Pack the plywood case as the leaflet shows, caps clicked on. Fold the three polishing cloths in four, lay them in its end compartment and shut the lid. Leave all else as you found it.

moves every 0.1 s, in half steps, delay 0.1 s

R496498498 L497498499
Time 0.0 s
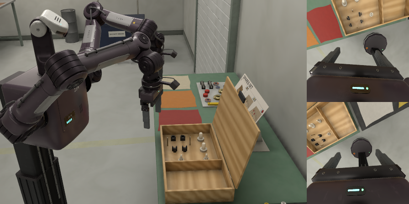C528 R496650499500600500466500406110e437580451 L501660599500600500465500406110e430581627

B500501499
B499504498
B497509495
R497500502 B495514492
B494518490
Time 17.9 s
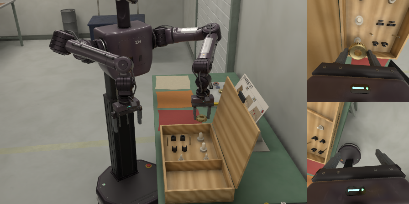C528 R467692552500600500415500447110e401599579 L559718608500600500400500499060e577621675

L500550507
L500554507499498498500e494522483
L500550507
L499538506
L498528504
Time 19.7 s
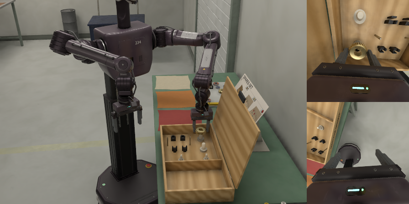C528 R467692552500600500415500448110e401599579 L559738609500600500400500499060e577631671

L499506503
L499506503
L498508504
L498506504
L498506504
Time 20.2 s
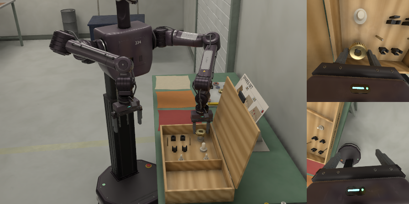C528 R467692552500600500415500447110e401599579 L559741609500600500400500499060e576632671

L498506504
L498506504
L498506504
L498508504
L498506504
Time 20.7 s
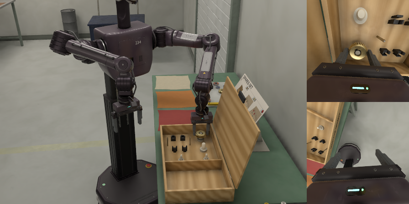C528 R467692552500600500415500447110e401599579 L559743609500600500400500499060e576634670

L498506504
L498506504
L498506504
L498506504
L498504504
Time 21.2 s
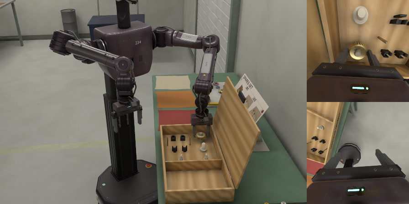C528 R467692552500600500415500448110e401599579 L559746609500600500400500499060e576635670

hold
hold
L498498504502502499510
L498498504502502499508
L498498504500500500500
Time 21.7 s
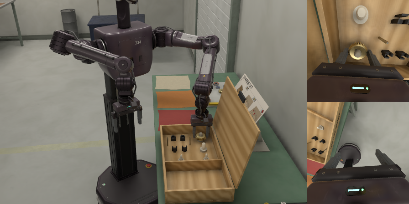C528 R467692552500600500415500447110e401599579 L559747609500600500400500500060e575636669

hold
hold
hold
hold
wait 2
L499484503500500500504
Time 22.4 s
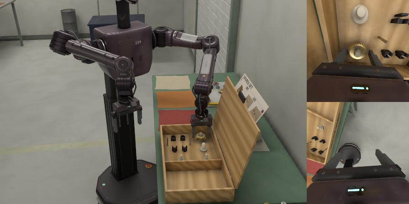C528 R467692552500600500415500447110e401599579 L559747609500600500400500499068e575636669

L499468503
Re507502496 L498450501e502470503
L498436504
L500422514
L501418532
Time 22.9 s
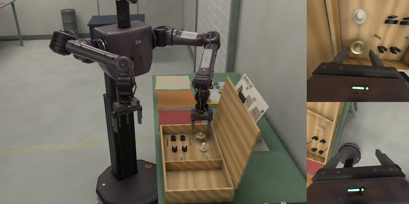C528 R467691552500600500415500447110e401599579 L559736609500600500400500499072e577630671

L502434560
L501458584e523476578
L506478596
L511488600500500500500
L517494598
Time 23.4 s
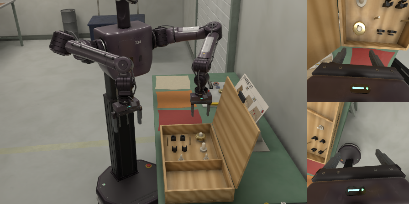C528 R467692552500600500415500447110e401599579 L560721627500600500400500499072e582623691

L523496597
L529496595
L533498593
L536500591
L539500591
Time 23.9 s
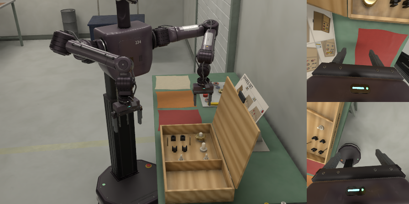C528 R467692552500600500415500447110e401599579 L567720653500600499400500500072e582628722

L541500590
L540500589e454528588
L541500588e452514578
L542500589e450500570
L542500589e452488559
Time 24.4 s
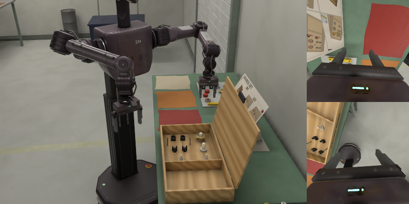C528 R467691552500600500415500447110e401599579 L578721678500600499400500500072e569636749

L544500588e457474548
Re506500498 L543500586e460462537
L543500586e464454530
L546502587e471458521
L546502587
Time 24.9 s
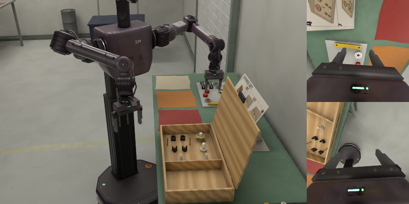C528 R467692552500600500415500447110e401599579 L591721703500600500400500500072e555628763

L543500586e480474510
L543500586e484474508
L543502586
L543502586
L544502588
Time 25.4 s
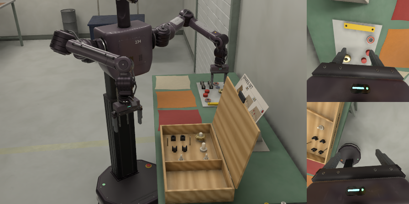C528 R467692552500600500415500448110e401599579 L604722728500600500400500500072e549621766

L545502585
L540510579
L534520569
L522532550
L511542529e520524490
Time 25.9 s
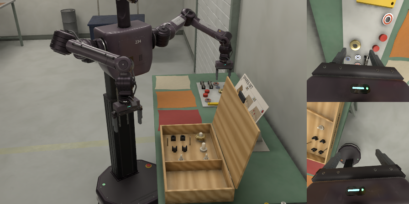C528 R467692552500600500415500448110e401599579 L616725750500600500400500500072e552620764

L503538512e515524493
L501528502e512512493
L497514499
hold
hold
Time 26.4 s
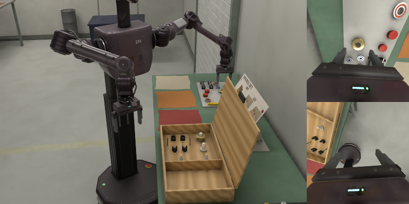C528 R467692552500600500415500448110e401599579 L618734754500600500400500500072e555624762

hold
hold
L496498500
L494498499
hold
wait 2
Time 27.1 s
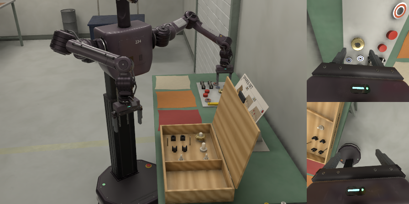C528 R467692552500600500415500447110e401599579 L618734754500600500400500500072e555624763

L498506501
L498516501
L497524499
L497530499500498500500
L497536499
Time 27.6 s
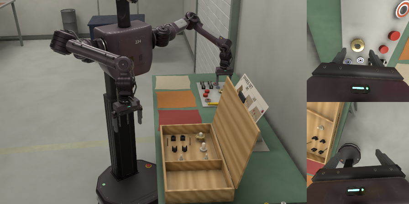C528 R467692552500600500415500448110e401599579 L618739754500600500400500499072e556625762

L498540501
L498536501
L496530500
L496522500
L497514499
